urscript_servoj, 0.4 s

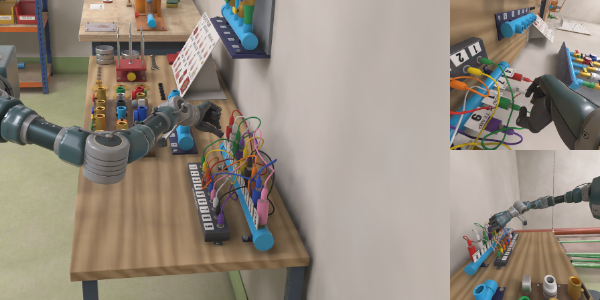R joints 79 34 -85 94 43 -29 -28, 690 31 176, 87 0 -50, 1 100 1, 13, tips 17 27 106, 17 66 108, 6 44 73, -10 42 64, -21 39 59. Torso joints 646. Base. Camera 369 -1564 915, 18 88 -44, 98 -18 5
servoj([1.3827, 0.5944, -1.4866, 1.6478, 0.7423, -0.5079, -0.4890])
rq_move(221)
set_thumb([0.017, 0.027, 0.106])
set_index([0.017, 0.066, 0.108])
set_middle([0.006, 0.044, 0.073])
set_ring([-0.010, 0.042, 0.064])
set_little([-0.021, 0.039, 0.059])
set_torso([0.646])
set_base([0.000, 0.000, 0.0000])

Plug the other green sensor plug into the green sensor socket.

servoj([1.3311, 0.7353, -1.4084, 2.0342, 0.5834, -0.7323, -0.3043])
rq_move(222)
set_thumb([0.017, 0.027, 0.107])
set_index([0.017, 0.067, 0.108])
set_middle([0.006, 0.044, 0.074])
set_ring([-0.010, 0.041, 0.065])
set_torso([0.647])
set_base([0.000, 0.000, 0.0001])
